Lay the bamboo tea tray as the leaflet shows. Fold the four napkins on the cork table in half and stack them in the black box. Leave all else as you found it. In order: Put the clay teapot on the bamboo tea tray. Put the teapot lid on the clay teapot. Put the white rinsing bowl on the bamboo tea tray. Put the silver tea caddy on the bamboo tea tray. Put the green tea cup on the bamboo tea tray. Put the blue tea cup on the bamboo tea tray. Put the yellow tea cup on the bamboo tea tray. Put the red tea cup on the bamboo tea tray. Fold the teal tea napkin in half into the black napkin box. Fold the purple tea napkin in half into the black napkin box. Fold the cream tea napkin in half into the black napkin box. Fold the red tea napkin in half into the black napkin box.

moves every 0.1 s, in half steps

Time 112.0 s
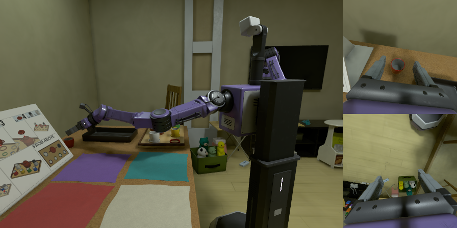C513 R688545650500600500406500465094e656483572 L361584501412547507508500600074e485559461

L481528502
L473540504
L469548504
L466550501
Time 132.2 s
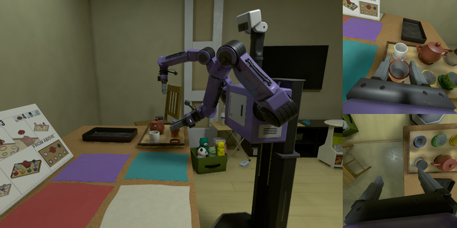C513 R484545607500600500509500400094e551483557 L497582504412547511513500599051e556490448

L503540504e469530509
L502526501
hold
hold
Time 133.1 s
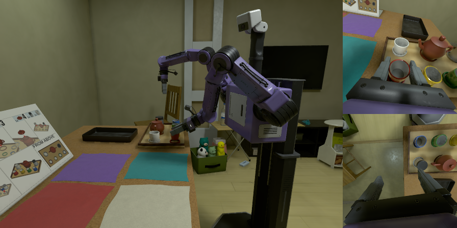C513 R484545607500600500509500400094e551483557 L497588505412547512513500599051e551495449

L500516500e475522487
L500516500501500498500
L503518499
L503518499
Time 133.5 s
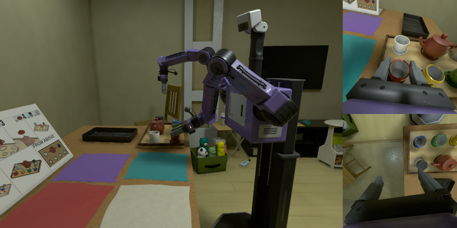C513 R484545607500600500509500400094e551483557 L497591505413547512513499599051e548498448

L503516499498500499500
L500510500
hold
hold
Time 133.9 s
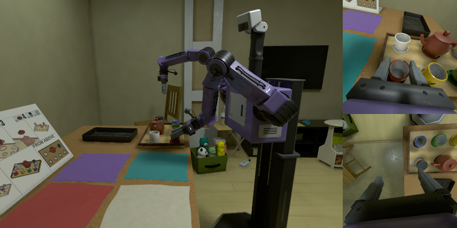C513 R484545607500600500509500400094e551483557 L497593505413547511513500599051e547499449

hold
L500500500500500500515
hold
hold
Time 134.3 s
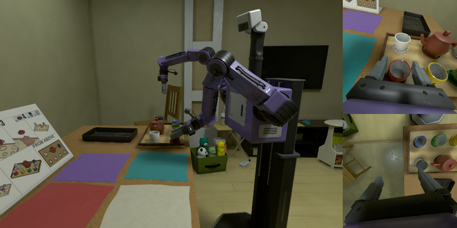C513 R484545607500600500509500400094e551483557 L497593505413547511513500599066e547499449

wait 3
L503488499
L503476499
L505454498
L505438498e523464464
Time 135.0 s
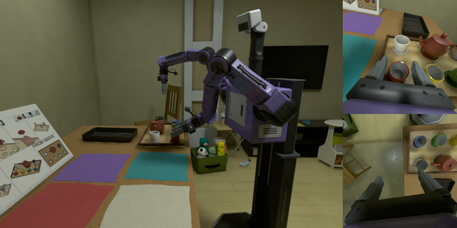C513 R484545607500600500509500400094e551483557 L498589505413547511513500599066e548497448

L507426499
L508420497
L509418496501498498500
L509418487502496496500
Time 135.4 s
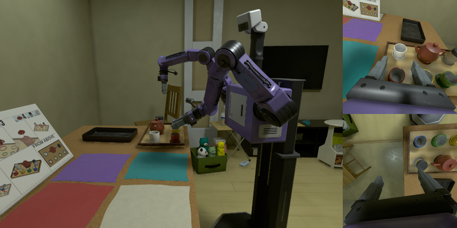C513 R484545607500600500509500400094e551483557 L499577504413548511512500599066e553491441

L510424471503488490500e538462443
L510434454505480487497e536468438
L508452437506470480500
L507470425506466476500
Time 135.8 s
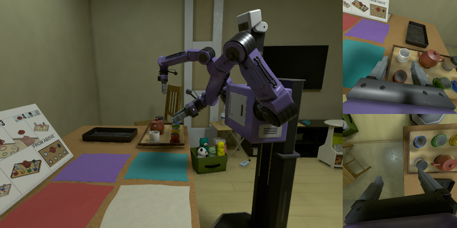C513 R484545607500600500509500400094e551483557 L500567497416554503502497600063e559485432

L507484420507462474500
L508492419507462472496
L509496417507460472500e517496450
L509498417507460472500
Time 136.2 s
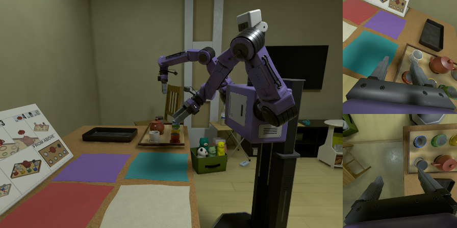C513 R484545607500600500509500400094e551483557 L501565485425565490482494598059e563483425

L509498417508460471500
L508498419508460471496
L507498420510460471500
L507500420511460474500
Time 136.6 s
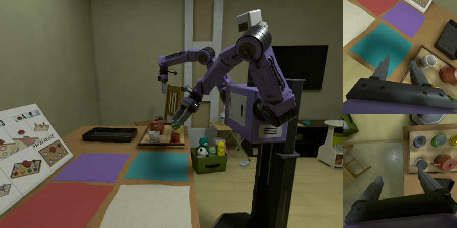C513 R484545607500600500509500400094e551483557 L503565473439576479461494592055e565483417

L506500422513462475500e511508452
L506500422513460475497e509510451
L505500424515460476500
L503502425516460477500
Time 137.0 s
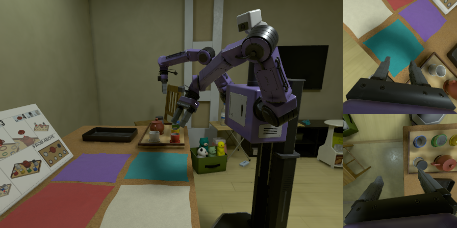C513 R484545607500600500509500400094e551483557 L503565461455585474442494581052e567485409

L501502428515460479500
L500502430517460480500
L500504430519460481500
L499504432520460483496
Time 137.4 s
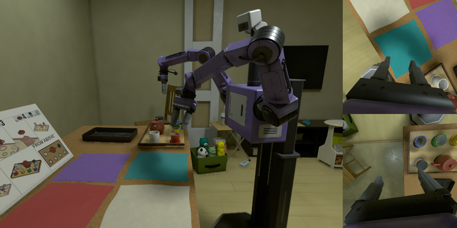C513 R484545607500600500509500400094e551483557 L503566450470592474426494567049e569487403

L498504434520460483500e509522455
L496504437522460484500
L493506438522460484500
L493506438522460487500
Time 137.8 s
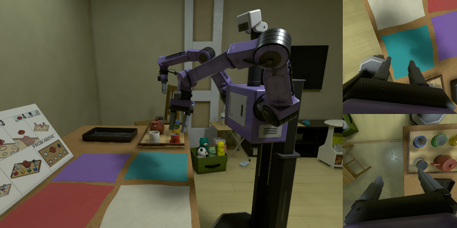C513 R484545607500600500509500400094e551483557 L503566440483596480413494549048e570490396

L493506440522460487500
L493506440522458487497
L493506440522458487500
L492504442522460487500
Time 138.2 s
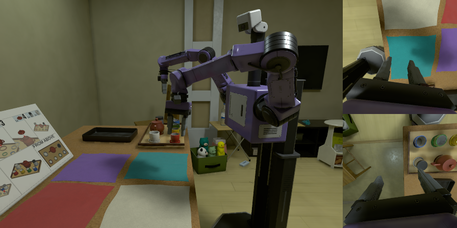C513 R484545607500600500509500400094e551483557 L502567431493599489404496528045e572493390

L492504446522464489500
L492504453519468489500
L494502463513474493500
L496502473510482494500
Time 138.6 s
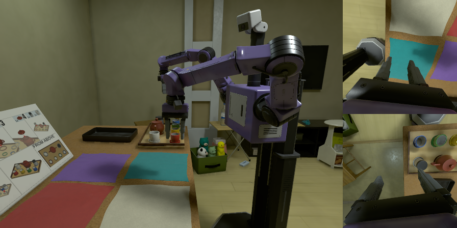C513 R484545607500600500509500400094e551483557 L500568424499600498401499511045e573496386

hold
hold
L499500497500498500500
hold
hold
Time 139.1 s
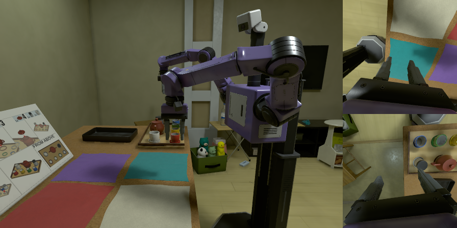C513 R484545607500600500509500400094e551483557 L500568423500600500400500508045e574497385

hold
R502502487500504500500
R503504472500510500496
R503506445500520500500
R504508421500528500496
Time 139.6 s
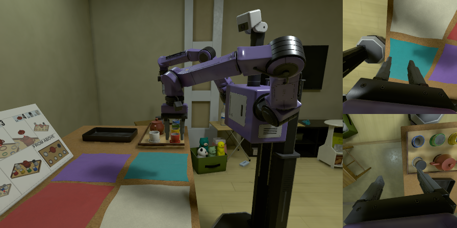C513 R485546604500600500505500400090e552482555 L500568423500600500400500508045e574497385

R506512395500536500500
R508514378500544500496
R508516369500548500500
R508518365498550499496e537498420
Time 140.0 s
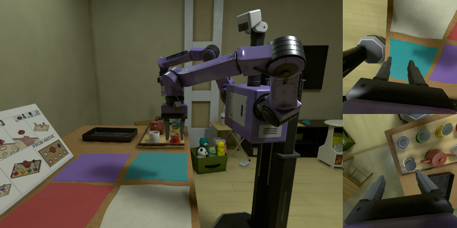C513 R485548587500600501484501401082e556481542 L500568423500600500400500508045e574497385

R509518363498550499500e545492442
R511520364498550499496e552486464
R512518362500550500500e555482481
R514518363499550502496e553482489
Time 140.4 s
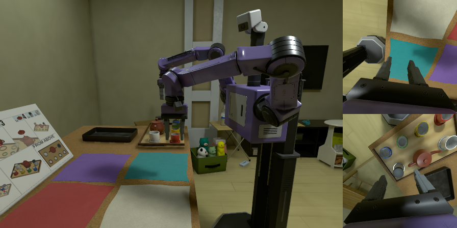C513 R487551566500600501459501409074e563480534 L500568423500600500400500508045e574497385

R515518362499550502500e547482495
R517520362497550501496e538486499 Le498506495
R517520362498550499500e531488505
R518520363498550499496e523490507
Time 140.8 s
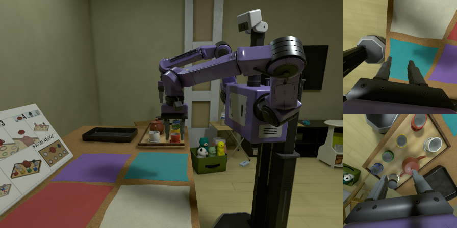C513 R489554546500600501436500423066e570478533 L500568423500600500400500508045e573497385

R520520364498550499500e516492508
R522522365497550501497e510494507
R526524365499550502500e504498506
R526524365499550502496e498500504
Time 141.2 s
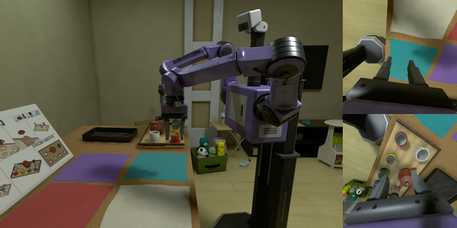C513 R492557525500600501418500442059e572477534 L500568423500600500400500508045e573498385

R528524366500550500500e490504502
R528524366498552499496e481506497
R530526367498552499500e476510494
R530528367497552501497e471512490
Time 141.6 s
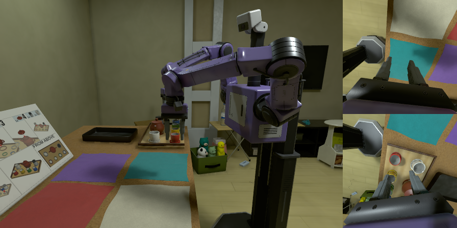C513 R497561504500600501406501466051e570478533 L500568423500600500400500508045e573498385

R531528365497550501500e467516485
R532526368497550501497e464522479
R530524376498546499500e463524476
R526522392498542499500e464524479
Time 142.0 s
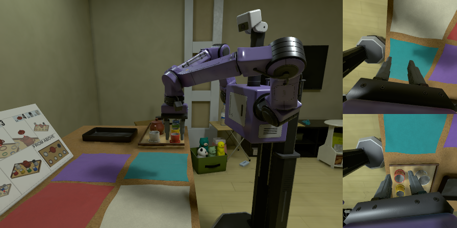C513 R501565484500600501400500491045e565481530 L500568423500600500400500508045e573498385

R518516426e465518493
R509508460499516502500e465512511
R505504482499508502500e468508524
R504502484499508502500e472506519
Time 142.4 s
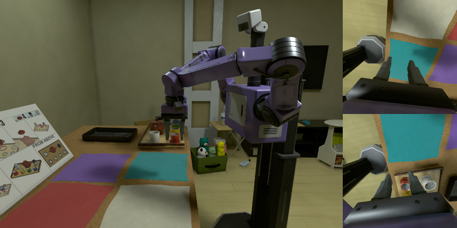C513 R503567475500600500400500504045e559483530 L500568423500600500400500508045e573498385

R506504480500508500500e479508505
R506504480
R504502488500504500500
hold
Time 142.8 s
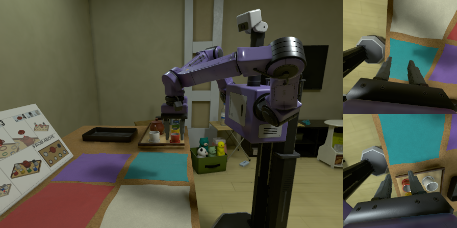C513 R504568472500600500400500507045e557484531 L500568423500600500400500508045e573497385

R500500500
hold
hold
hold
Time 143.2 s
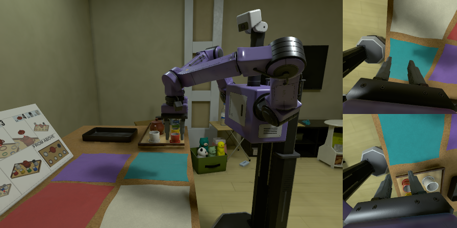C513 R504568472500600500400500508045e557484531 L500568423500600500400500508045e573497385

Re490502511
hold
Re486504515
hold
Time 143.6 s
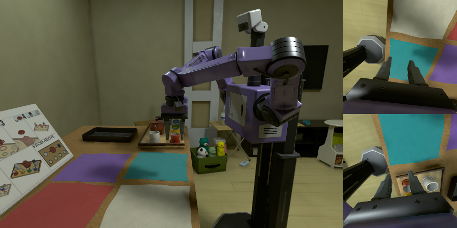C513 R504568472500600500400500508045e556485532 L500568423500600500400500508045e573498385

hold
hold
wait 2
R500500500500498500500
R502500501501494498500
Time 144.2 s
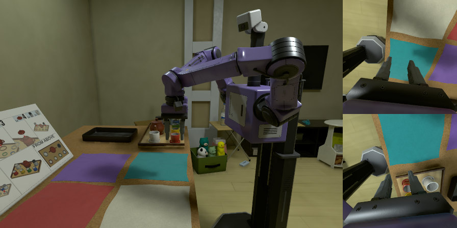C513 R504568472500600500400500507045e555485533 L500568423500600500400500508045e573498385

R503502499501486498500
R505502498501478498500
R507504499501470498500
R510506498502460496500
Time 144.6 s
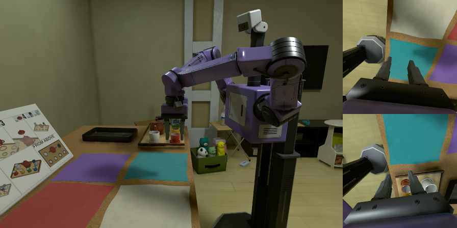C513 R505568472501600501400501498045e554485533 L500568423500600500400500508045e573498385

R514508498501452494500e490504502
R515510497501444494500
R515510497501436494500
R517510497501426494500
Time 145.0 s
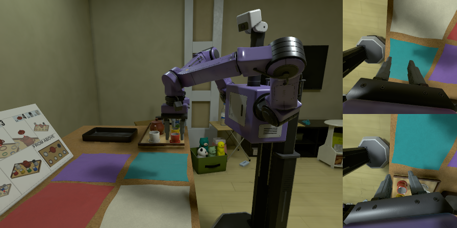C513 R507570472503600502404504471045e552486534 L500568423500600500400500508045e573497385

R519510498500418491500e483510507
R519510498500412491500e483512507
R520510497498406490500e481512506
R521510495498398490500e478514509
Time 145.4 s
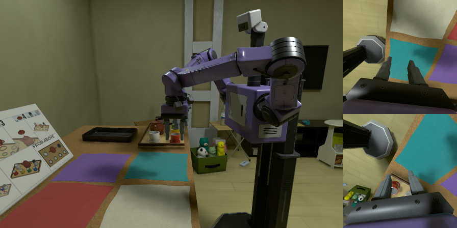C513 R509571471506600504427507433045e549488535 L500568423500600500400500508045e573498385

R520508497497392489500e475514510
R521508498495386488500e474516511
R520506497493380487500e474518511
R520508497493376487500e472520510
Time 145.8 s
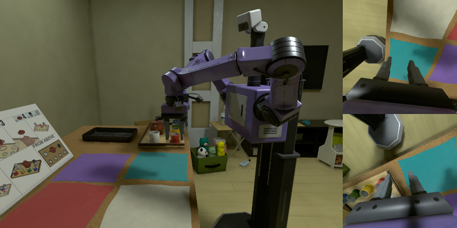C513 R513572471509599506477508403045e545490537 L500568423500600500400500508045e573498385

R518506496491372486500e471522512
R517504497489368486500e471522512
R514504498489364486500e470524514
R513502497488360485500e470526514
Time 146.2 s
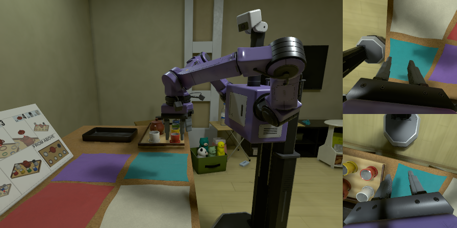C513 R515573470511599508544503410045e541493539 L500568423500600500400500508045e573498385

R511500497487358486500e470526514
R508500497485358486500e472526515
R505498498484358487500
R504498497484356487500e472528515
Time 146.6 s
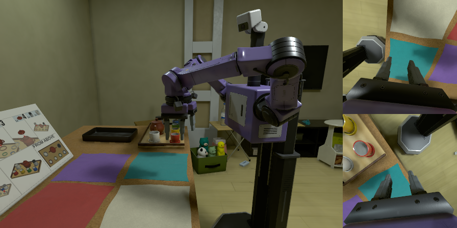C513 R517573470512599510593492464045e537497541 L500568423500600500400500508045e573498385

R501496498482356486500
R498496499484356487500e475528514
R496494500483358489500
R494494499482360491500e479526514
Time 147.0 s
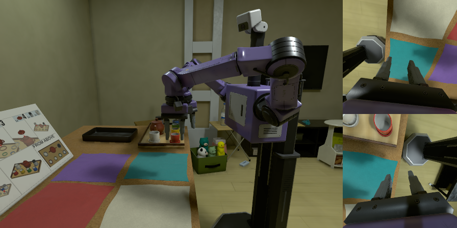C513 R517573469511599509591486539045e532502544 L500568423500600500400500508045e573497385

R491494500482362491500
R488492501484366492500e481528515
R488492501485368494500e481528515
R486492502485372494500e481528515
